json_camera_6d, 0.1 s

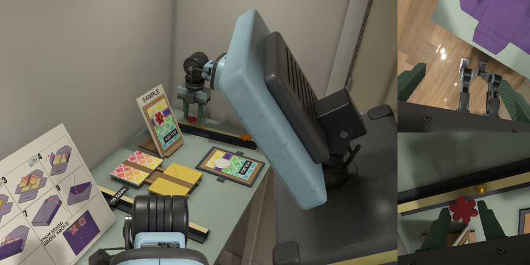R -23 -57 1463, -7 84 54, 93 25 -27, 41. L -64 293 634, -6 85 53, 15 -52 84, 110. Base. Camera 795, 6 -85 -53
{"right": {"position": [-0.023, -0.057, 1.463], "rotation": [0.368, -0.484, 0.794, 0.927, 0.254, -0.275], "gripper": 0.041}, "left": {"position": [-0.064, 0.293, 0.634], "rotation": [-0.987, -0.132, 0.093, 0.149, -0.515, 0.844], "gripper": 0.110}, "base": [0.000, 0.000, 0.000]}

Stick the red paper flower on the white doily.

{"right": {"position": [0.013, -0.044, 1.429], "rotation": [0.392, -0.470, 0.791, 0.918, 0.264, -0.297], "gripper": 0.037}, "left": {"position": [-0.064, 0.293, 0.634], "rotation": [-0.987, -0.132, 0.093, 0.149, -0.515, 0.844], "gripper": 0.110}, "base": [0.000, 0.000, 0.000]}
